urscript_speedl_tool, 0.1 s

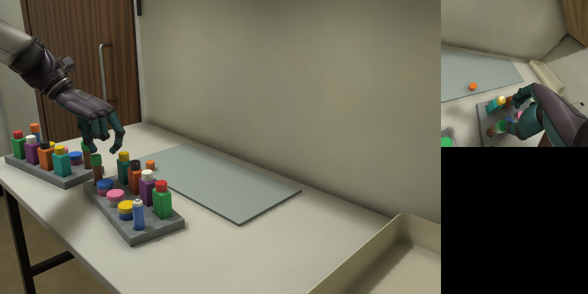R -248 317 799, 12 99 -2, 98 -12 -17, 33, tips 15 22 125, 23 70 125, 7 70 125, -10 40 66, -21 39 60. Base. Camera 430, 0 37 93, 100 -1 0

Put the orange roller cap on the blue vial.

speedl(in_tool([0.000, 0.000, 0.000, 0.00, 0.00, 0.00]), a=5)
rq_move(170)
set_thumb([0.000, 0.000, 0.000])
set_index([0.000, 0.000, 0.000])
set_middle([0.000, 0.000, 0.000])
set_ring([0.000, 0.000, 0.000])
set_little([0.000, 0.000, 0.000])
set_base([0.000, 0.000, 0.00])
